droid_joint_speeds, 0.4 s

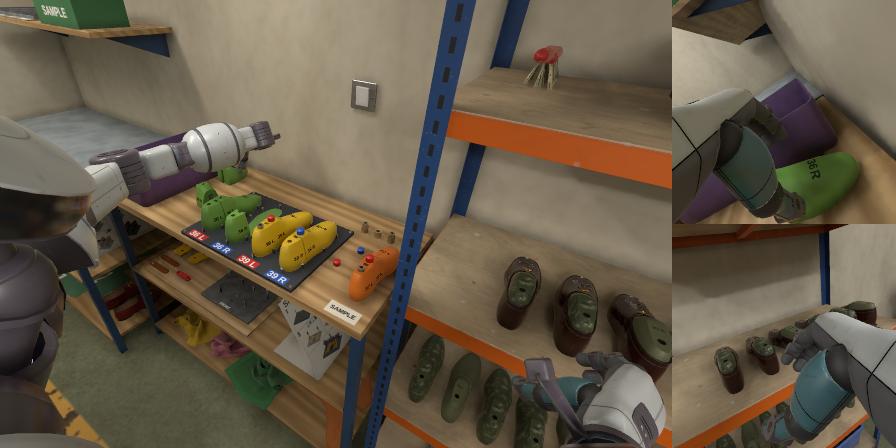R joints 72 80 -36 131 -132 49 -86, 689 -281 1082, 39 58 -72, 90 -38 19, 80, tips 21 8 153, 30 108 155, 6 108 154. L joints 83 69 -48 65 16 -104 97, 619 937 935, -17 37 -91, 37 -83 -41, 83, tips 21 -7 153, 30 -110 155, 6 -110 154. Torso joints 390. Base. Camera 268 -335 1514, 47 68 -57, 84 -54 4

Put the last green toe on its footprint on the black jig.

[0.00, 0.01, 0.00, 0.00, 0.00, -0.01, 0.00, 0.33, 0.000, 0.000, 0.000, 0.000, 0.000, 0.000, 0.000, 0.000, 0.000, -0.10, -0.04, -0.01, -0.05, 0.02, 0.08, 0.10, 0.34, 0.000, -0.007, 0.000, 0.000, 0.006, 0.000, 0.000, 0.006, 0.000, 0.000, 0.000, 0.000, 0.000]
